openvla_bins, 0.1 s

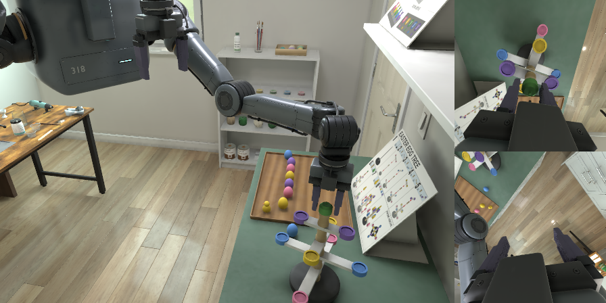R -149 -194 808, 1 88 48, -76 32 -56, 94. L 248 138 857, 1 88 48, -93 -17 34, 42. Base. Camera 816, -1 -88 -48

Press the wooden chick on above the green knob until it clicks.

128 128 128 128 128 128 255 129 122 126 128 126 127 115 128 128 128
